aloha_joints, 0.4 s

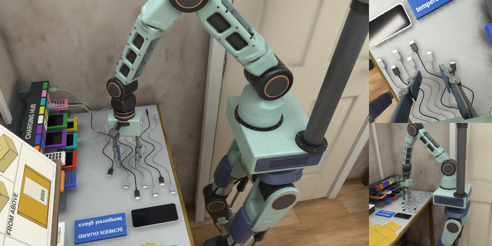R joints -6 37 -16 121 39 28 -123, 443 -17 77, 3 13 -99, 99 -16 1, 47. Torso joints 435. Base. Camera 416 746 929, -15 -73 -67, -98 17 3
[-0.111, 0.643, -0.285, 2.110, 0.688, 0.494, -2.150, 0.34, 0.435, 0.000, 0.000, 0.000]

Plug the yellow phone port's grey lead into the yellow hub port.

[-0.112, 0.685, -0.255, 2.093, 0.715, 0.464, -2.140, 0.17, 0.434, 0.000, 0.000, 0.000]
